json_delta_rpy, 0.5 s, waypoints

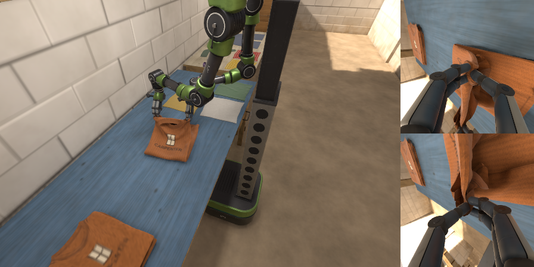R 306 144 960, -8 64 -77, 10 -76 -64, 0, tips 0 -3 145, 12 10 146, -12 9 146. L 511 172 959, -9 64 -77, 10 -76 -64, 0, tips 0 13 145, 12 -2 147, -12 -1 146. Base. Camera -147 1037 1725, 29 -69 -67, -93 -37 -2

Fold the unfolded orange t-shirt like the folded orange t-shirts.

{"right": {"position": {"x": 6.0, "y": -43.9, "z": -13.1}, "rotation": {"roll": 2.9, "pitch": 0.6, "yaw": 0.0}, "thumb": {"thumb_x": 0.0, "thumb_y": 16.5, "thumb_z": -9.1}, "index": {"index_x": 0.0, "index_y": -12.4, "index_z": -5.3}, "middle": {"middle_x": 0.0, "middle_y": -12.3, "middle_z": -5.1}}, "left": {"position": {"x": 5.7, "y": -43.9, "z": -13.2}, "rotation": {"roll": 3.1, "pitch": 0.1, "yaw": 0.0}, "thumb": {"thumb_x": 0.0, "thumb_y": -14.4, "thumb_z": -6.2}, "index": {"index_x": 0.0, "index_y": 13.3, "index_z": -6.5}, "middle": {"middle_x": 0.0, "middle_y": 10.6, "middle_z": -5.2}}, "base": {"forward": 0.1, "left": 0.0, "turn_left": 0.0}}
